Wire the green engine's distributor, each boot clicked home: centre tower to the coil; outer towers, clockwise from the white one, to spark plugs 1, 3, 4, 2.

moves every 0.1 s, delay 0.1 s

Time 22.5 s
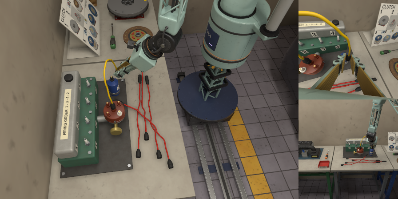C557 R464708420439577519524496597020e531527421

R483498495
R491507497500500501500
R497508499
hold
hold
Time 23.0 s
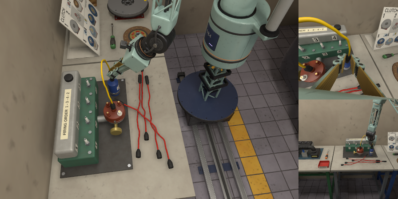C557 R457707418438576517524498597020e529527423

hold
R500503500499500500500
R500506500
R500508500499500501500
R501508500
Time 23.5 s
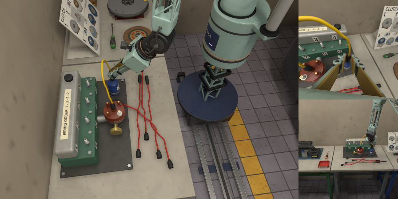C557 R457708418437576516524499597020e528528423

R501507500
R500508500
R500508500
R500509500
R501511500
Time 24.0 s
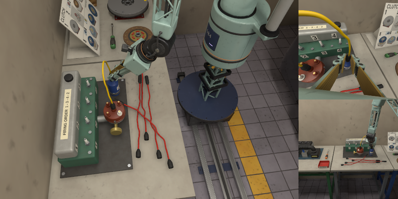C557 R457712418437576516524499597020e526532420

R501513500
R500515500
R500515501
R500516501
R500515500
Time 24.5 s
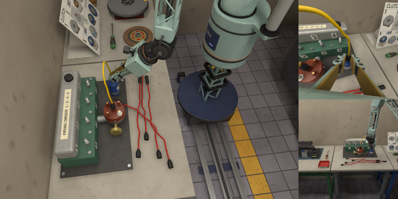C557 R457713418435574516524500597020e525535418

R500510500
R500504501
R500500501
R500497501
hold
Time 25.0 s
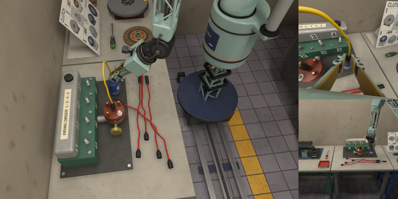C557 R457713418437576516524499597020e525533419

R501497500
hold
hold
R500500500500500500500
hold
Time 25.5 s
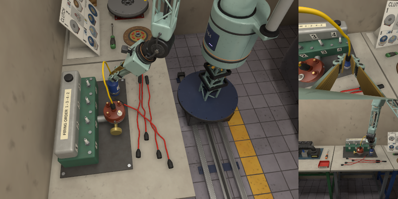C557 R457713418437576516524499597020e525533420

hold
hold
R500500500500500500510
hold
hold
hold
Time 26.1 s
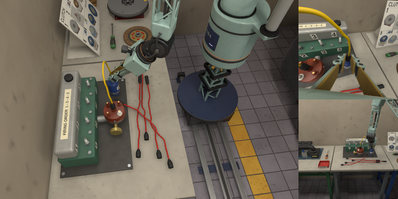C557 R457713418437576516524499597020e525533420

hold
hold
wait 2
R510494497
R520488493
R526487489
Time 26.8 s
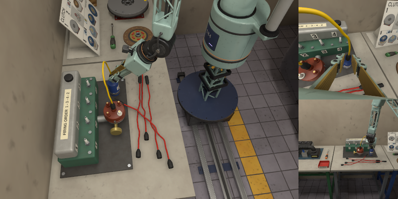C557 R459712417437576516524499597030e526532420

R522493488
R517502487
R514507486501501500500
R508514485501500504500
R503519485501500508500
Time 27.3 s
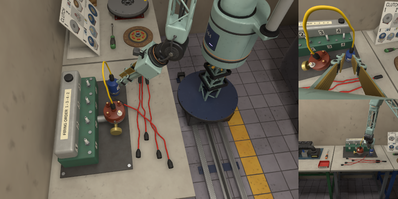C557 R468710412437576516524499597030e535530414

R499522485500499514500
R498524486498498517500
R497529487498498514500
R495531488498498509500
R494529491499499505500
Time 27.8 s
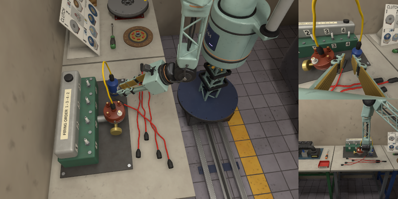C557 R468724404422561514522505597030e535552394

R495524496
R496516498
R497509499
R500504500
hold
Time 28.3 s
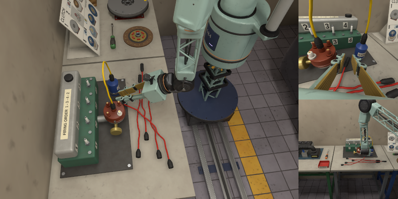C557 R466733402420558514522507597030e532565387

R500500500
hold
R500501500501500501500
R501506500505500507500
R501512499509500513500
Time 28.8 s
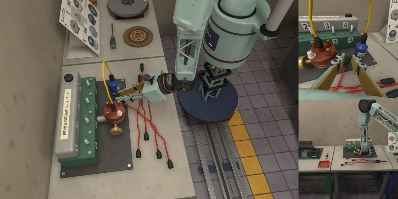C557 R466733402420558514521507597030e531566386

R500515499509500513500
R498512501
R497509502
R496509501500500501500
R496509500
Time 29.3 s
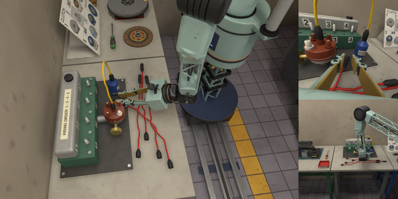C557 R465738402413545519521500598030e534583376

R497507500
R497506502
R498505502
R499502501
hold
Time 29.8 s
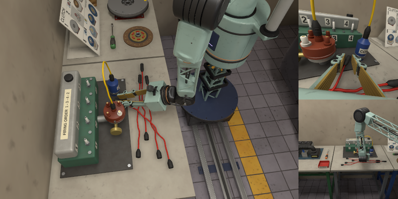C557 R464742402412544519521500598030e532587376

hold
hold
R500500500500500500470
hold
hold
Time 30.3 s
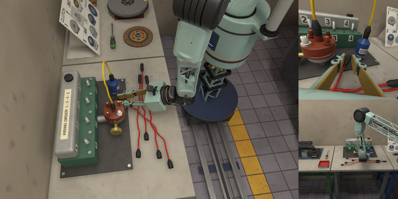C557 R464742402412544519521500598024e532587376

hold
hold
hold
hold
hold
R505486499497501498500
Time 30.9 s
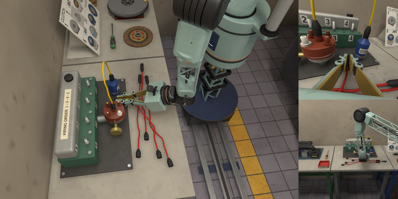C557 R464742402412544519521500598010e532587376

R511472497493502496500
R517463494487505493500
R517465491483507491500
R517467488480509490500
R520469484477511488500
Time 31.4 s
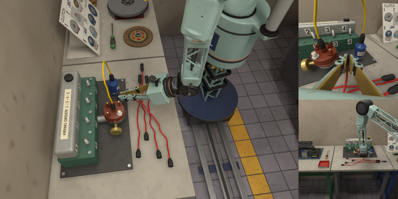C557 R469729400417553515527514595010e537566383

R521471479475512486500
R522475475474513484500
R521480471473513483500
R515483469475513483500
R508485470476513483500
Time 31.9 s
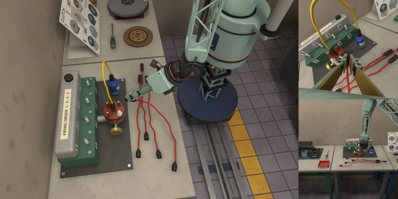C557 R480716389433574504552543574010e546536400

R498486470477514483500
R490485469476515483500
R481484467475518482500
R475484468475520480500
R472485471478518481500
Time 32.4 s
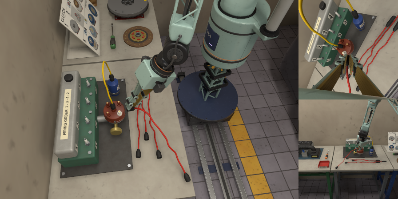C557 R479709374454588488580547536010e542523416

R471487475481515483500
R469486475482515484500
R460484470481517481500
R449480463481518479500
R443481462484514481500
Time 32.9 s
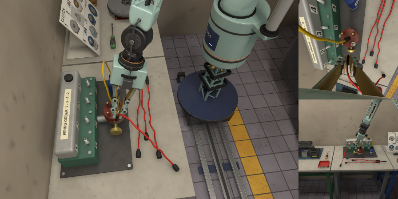C557 R465703361476592469597524495010e528524428

R443483463487510487500
R451490467491506494500
R461497472
R474505481
R485509489
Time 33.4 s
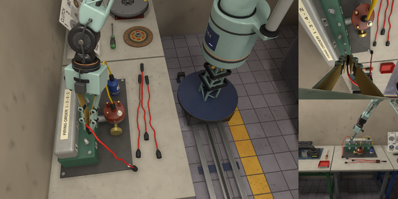C557 R440698345490590458598500478010e512536430

R493508495
hold
R499500500499500501500
R500499500
R500500500
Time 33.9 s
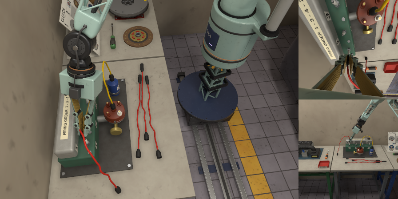C557 R436701342488589456597502478010e510539429

hold
hold
R500504500500500499500
R500508500500500498500
R499510500
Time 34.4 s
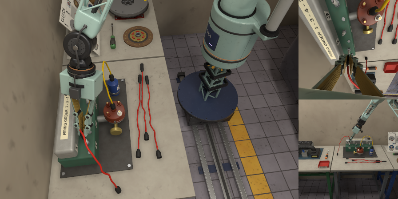C557 R436701342488589456597502478010e510540429

R500509500
R500508500
R500510499
R500511499
R500511500
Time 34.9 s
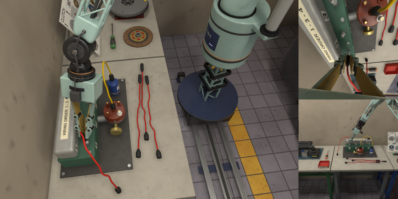C557 R436706342490589456597500478014e507543427

R500511500
R500512500
R500514500
R500515499
R500514500
